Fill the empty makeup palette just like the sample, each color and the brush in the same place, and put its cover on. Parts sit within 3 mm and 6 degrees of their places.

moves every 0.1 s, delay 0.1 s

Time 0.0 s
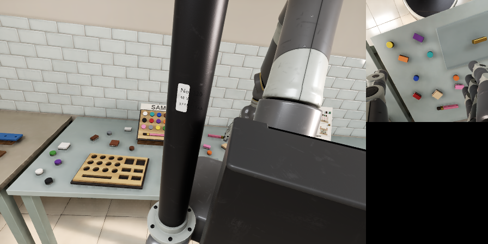C528 R587614435500600500405500531152t500408676i530590678m500590678r470590678e565472371

hold
B500500503
B500500511
B500500522
R499500500 B500500532
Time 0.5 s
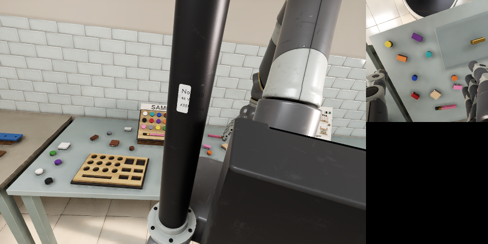C528 R583614437500600500404500528152t500408676i530590678m500590678r470590678e564472372

B500500542
R499500500 B500500551
B500500559
R499500500 B500500566
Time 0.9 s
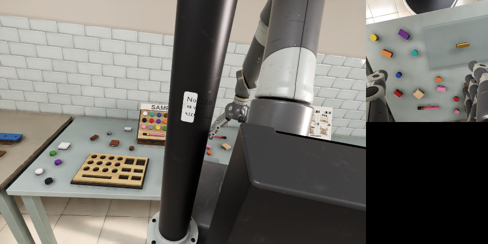C528 R563614441500600500401500513152t500408676i530590678m500590678r470590678e554472374

B500500571
B500500575
B500500578
B500500579
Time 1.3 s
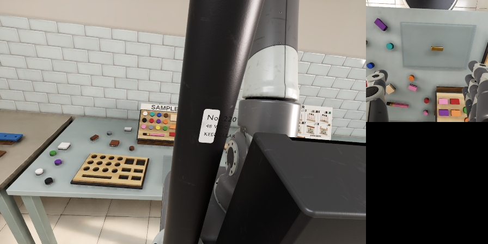C528 R532614442500600500400500491152t500408676i530590678m500590678r470590678e539472375

B500500578
B500500576
B500500573
B500500568
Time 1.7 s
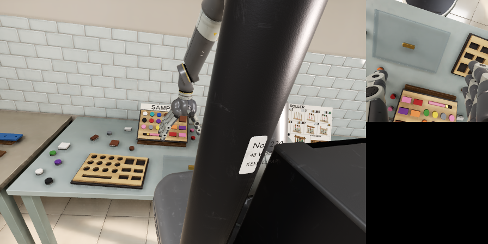C528 R502614435500600500405500468152t500408676i530590678m500590678r470590678e524472372

B500500561
B500500554
B500500546
B500500536
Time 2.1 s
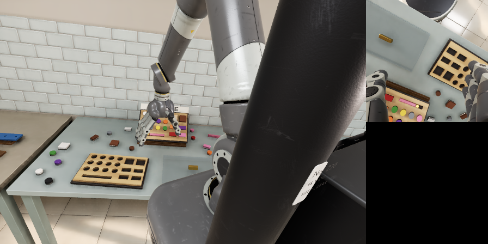C528 R481614427500600500412500452152t500408676i530590678m500590678r470590678e513472367

B500500526
R501500501 B500500515
R502500501 B502500503
B510500490
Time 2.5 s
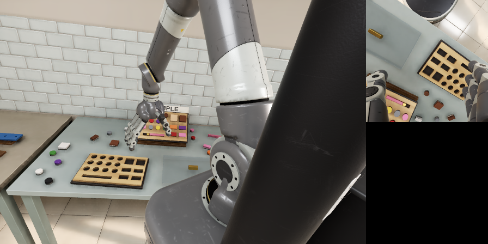C528 R475614423500600500415500448152t500408676i530590678m500590678r470590678e510472366

B524499475
B538499462
R500501504 B549498453
B555497446
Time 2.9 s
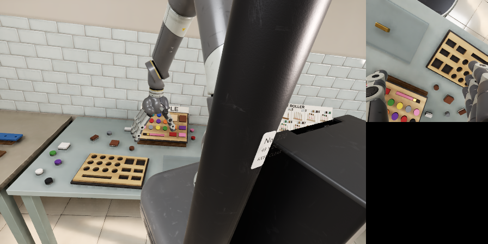C528 R481614443500600500410500457152t500408676i530590678m500590678r470590678e509472382

B557497443
B554497448
B547498454
B537499465
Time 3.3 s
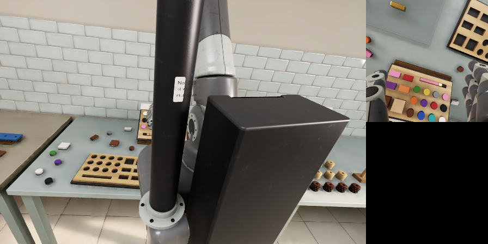C528 R493614473500600500404500472152t500408676i530590678m500590678r470590678e511472408

R500499498 B523499478
hold
R499499497
hold
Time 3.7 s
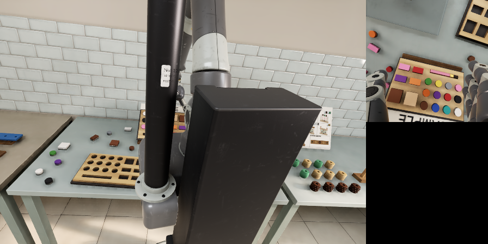C528 R496614479500600500403500476152t500408676i530590678m500590678r470590678e512472414

hold
hold
hold
hold
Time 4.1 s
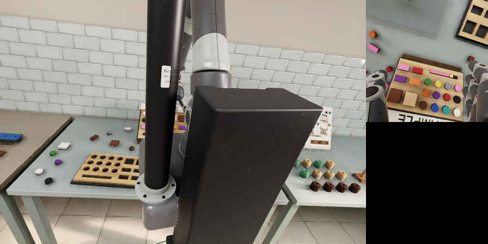C528 R496614479500600500403500476152t500408676i530590678m500590678r470590678e512472414

hold
hold
Ri500504499r500504499
Ri500514494r500514494
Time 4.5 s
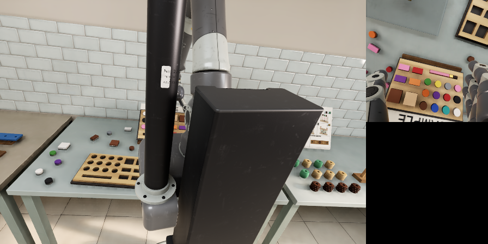C528 R496614479500600500403500476152t500408676i530591678m500590678r470591678e512472414

Ri500522488r500522488
Ri500520488r500520488
Ri500516489r500516489
Ri500514489r500514489
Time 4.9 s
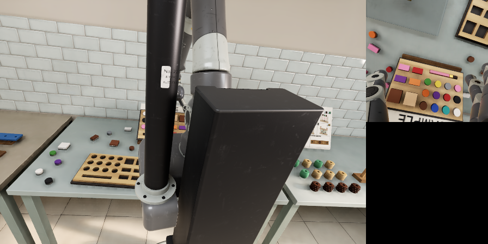C528 R496614479500600500403500476152t500407676i530615665m500590678r470615665e512472414

hold
hold
R497501500t500502500m500499500
R494503500t500510500m500490500
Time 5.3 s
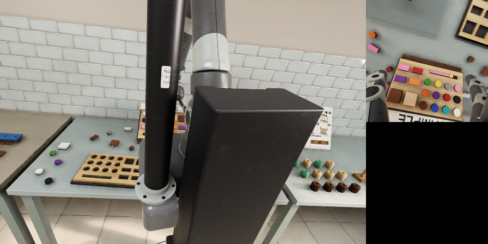C528 R495614479500600500403500476152t500408676i530624658m500590678r470624658e512472414

R489507500500501500500t500512500i500501499m500488500r500501499
R484509500500502500500t500511499m500489499
R481510500500502501500t500509499m500490499
R481510500500502501500t500507500m500489500
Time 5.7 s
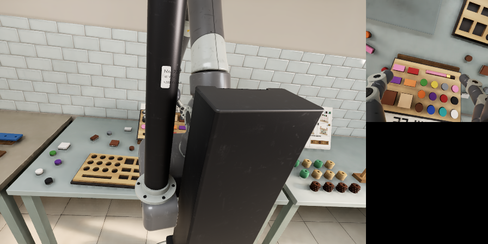C528 R489617479500600500402500478130t500422676i530625657m500575678r470625657e509474417

R481510499t500506500m500488500
R481510500500502500500t500507500m500488500
R481511500t500507500m500488500
R481511500500502501500t500508500m500488500
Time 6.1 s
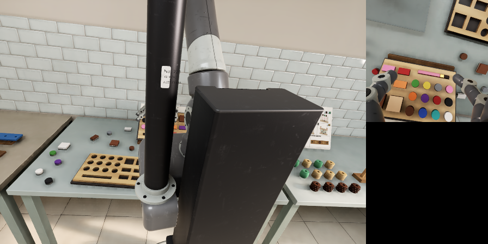C528 R481622479500600499402500481107t500429676i530625657m500560678r470625657e504478420

R481510500t500508499m500488500
R481510499500502501500t500509500m500488500
R481510499t500509500m500488500
R481511500501501500500t500510500m500489500
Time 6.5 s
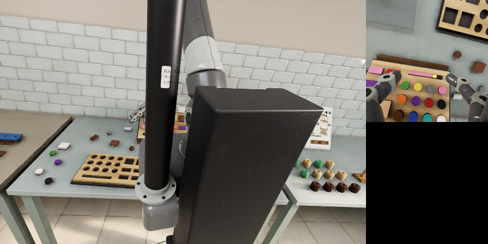C528 R472627479499600499401498483084t500438676i530625657m500545678r470625657e499481423

R481510500501502501500t500510500m500495500
R480510500500502501500t500510500m500496500
R481510500500502501500t500511500
R481511499t500511500
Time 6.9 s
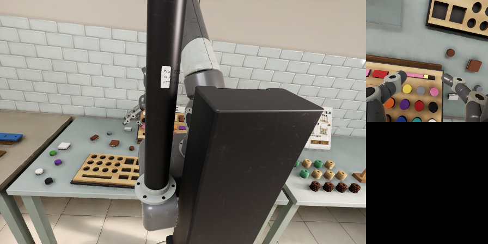C528 R463632479498600499401498486066t500450676i530625657m500539678r470625657e494485425

R481510500500502500500t500501500m500498500
R481511499500502500500t500506499i500497503m500487498r500497503
R481511500500502501500t500504500i500500501m500499500r500500501
R481510500t500505500
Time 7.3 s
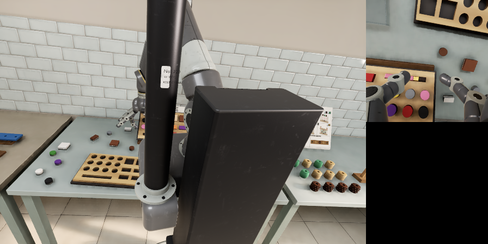C528 R455636479498600499401498489052t500456676i530624658m500532677r470624658e488490427

R481510500501501501500t500504500i500501499m500506501r500501499
R481511499501502501500
R481510500500502501500
R481510500500502500500
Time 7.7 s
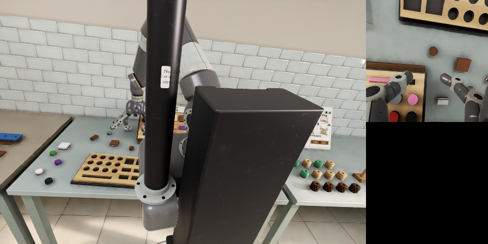C528 R446641479497600500400497492054t500460676i530623658m500537678r470623658e483494429

R481510500
R481511499500501501500
R481510500500502501500
R482510500500502501500e485511499
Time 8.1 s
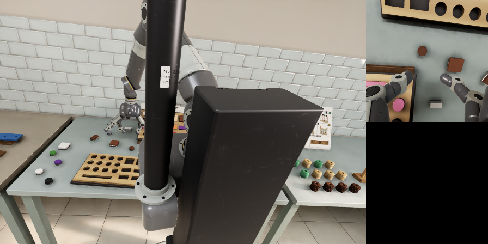C528 R438646479497600499400497495054t500460676i530623658m500537678r470623658e477500430

R481510499500502501500e485512498
R480511499501502501500e487512500
R481511500
R482511501500501501500
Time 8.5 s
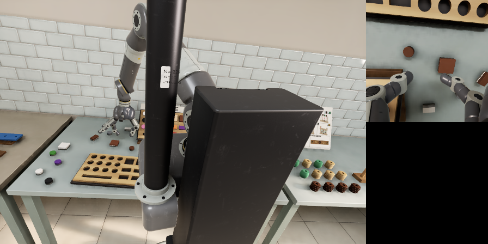C528 R429650479496600500400496497054t500460676i530623658m500537678r470623658e471505430

R482512499500502501500
R481511499
R483511500501502500500
R484511501
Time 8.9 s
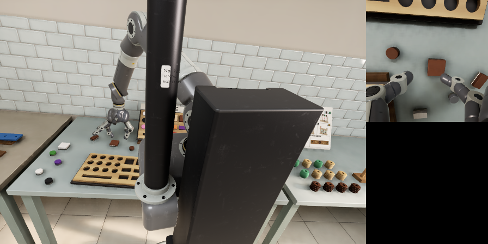C528 R421656479496600500400496500054t500460676i530623658m500537678r470623658e466512430

R488510500500501501500
R493508499
R497505500
R499503500
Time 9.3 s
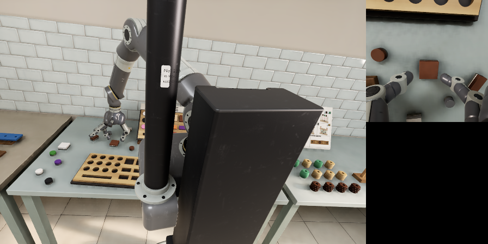C528 R418659479495600500400495501054t500460676i530623658m500537678r470623658e463516430

hold
hold
hold
R498504497
R497508495
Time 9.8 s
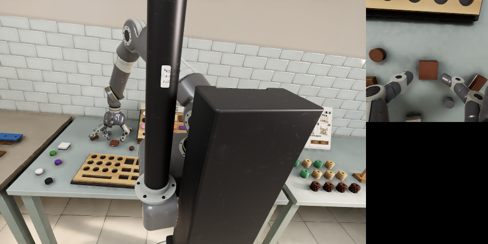C528 R417660479495600500400495501054t500460676i530623658m500537678r470623658e463516431

R498510497
R499509499t500504500m500496500
R500507500t500505500m500495500
R500504500t500505500m500495500
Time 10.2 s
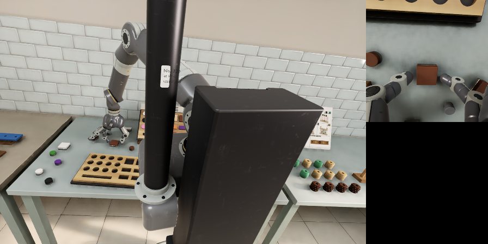C528 R417664478495600500400495501051t500461676i530623658m500536678r470623658e462519431

R500502500t500505500m500495500
R500501500t500505500m500495500
Rt500505500m500495500
Rt500501499i500501499m500497499r500501499
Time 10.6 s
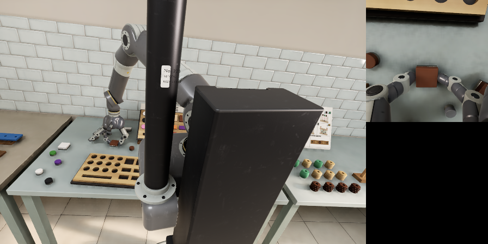C528 R417665478495600500400495501041t500467676i530623658m500531679r470623658e462519431

Rt500502499i500498501m500495498r500498501
Ri500496503r500496503
R501499500t500504499i500497503m500495499r500497503
R502492499
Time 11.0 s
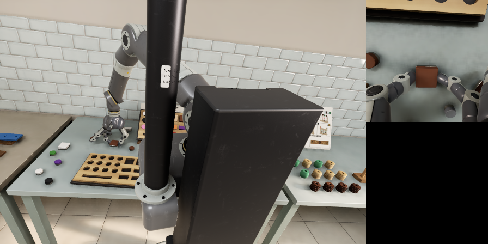C528 R417665478495600500400495501040t500466676i530616664m500530678r470616664e462519431

R505484496i500501499r500501499
R520481484
R535484472i500498501r500498501
R544490465i500497502r500497502
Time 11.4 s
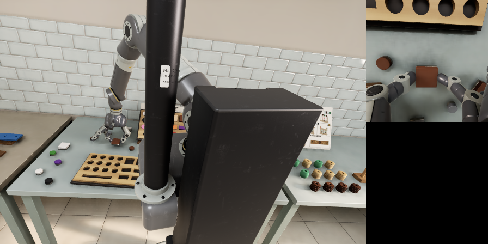C528 R425658471494600500400494501040t500466676i530616664m500530678r470616664e467508428

R548495462i500496503r500496503
R548498461i500495503r500495503
R548499461
R547500462
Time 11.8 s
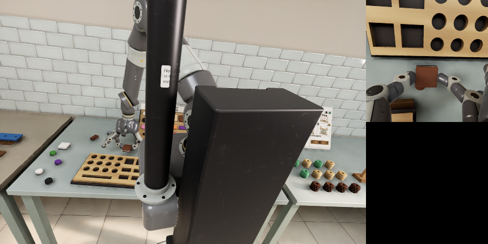C528 R446657454494600501400494501040t500466676i530611668m500530678r470611668e475496426

R544500465
R535500472
R525500479
R515500487
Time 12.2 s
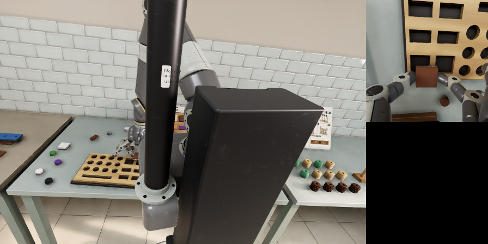C528 R461657441494600501400494501040t500466676i530610668m500530678r470610668e481491425

R508500494
hold
hold
hold
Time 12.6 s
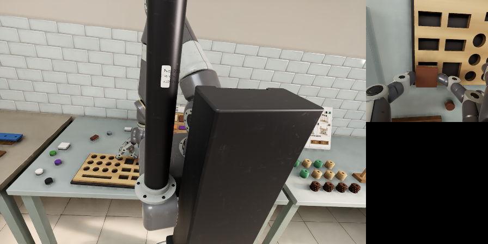C528 R463657440495600500400495501040t500466676i530610668m500530678r470610668e482491425

hold
R499503499
R497506498
R497507499
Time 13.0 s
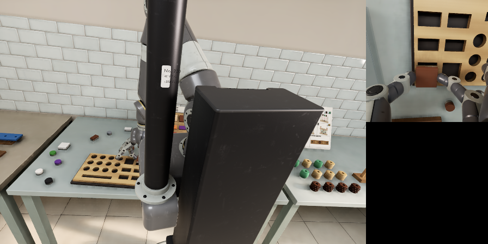C528 R463658439495600500400495501040t500466676i530610668m500530678r470610668e481492426

R499507500
R501505500
R501502500
hold
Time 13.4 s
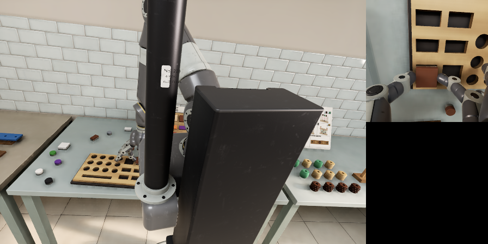C528 R462660439495600500400495501040t500466676i530610668m500530678r470610668e480494427

hold
R500501500
Rt500503500m500496499
Rt500501500m500499500
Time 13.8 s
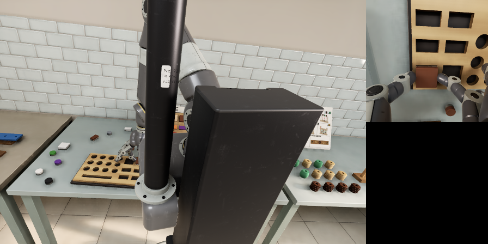C528 R462660439495600500400495501040t500466676i530610668m500530678r470610668e480494427

R501500500t500499500m500501500
Rt500498500m500502500
Rt500496500m500503500
Rt500496500m500504500
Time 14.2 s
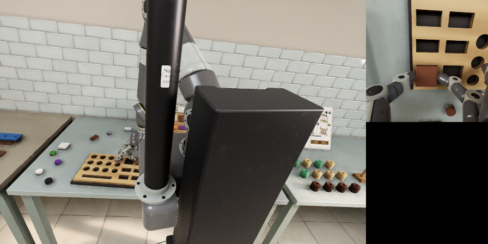C528 R463660439495600500400495501044t500464676i530610668m500532678r470610668e480494427

Ri500506496m500504500r500506496
Ri500510493r500510493
Ri500511492r500511492
Ri500508494r500508494
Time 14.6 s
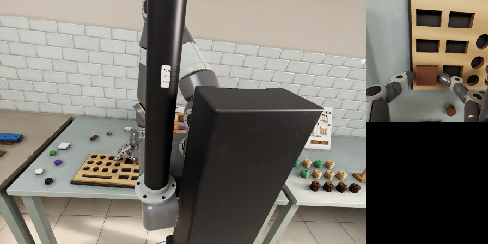C528 R462660439495600500400495501051t500462676i530619662m500536678r470619662e480494427

Ri500505496r500505496
hold
Ri500501499r500501499
R500498500t500499500m500501500
R500491500
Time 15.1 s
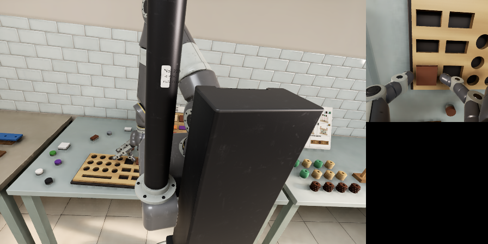C528 R462660439495600500400495501051t500462676i530623658m500536678r470623658e480494427

R503482501i500502498r500502498
R515472506500503500500t500499500
R528468513500506500500
R542475519500508500500
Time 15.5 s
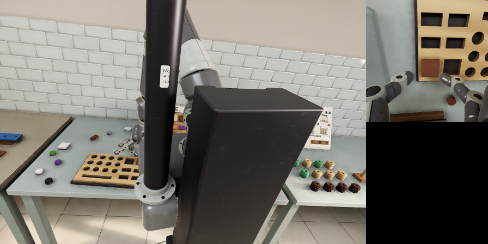C528 R469649442495600501400495505053t500461676i530623659m500537678r470623659e489485423

R550486523499511500500
R553495525499512500500
R554499525500511499500
R555500524500511499500e534502510
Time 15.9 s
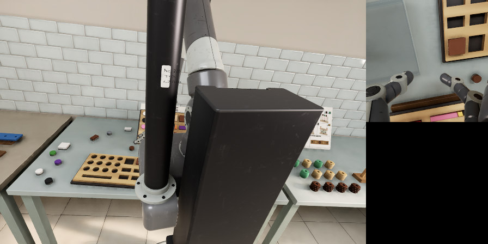C528 R492645452495600501403495522053t500461676i530623659m500537678r470623659e508482426

R555500524500511500500e535503509
R554500525500511500500e535504508
R555500525500512499500
R554500525500512499500
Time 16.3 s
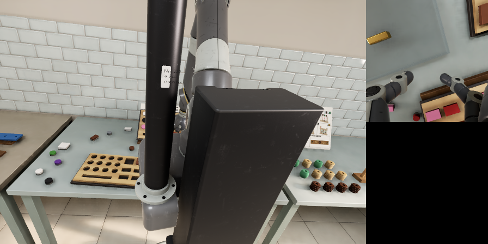C528 R516645463495600502408495539053t500461676i530623659m500537678r470623659e523483430

R554500525500511500500
R554500524501511500500
R555500524501511500500
R554500524500511499500
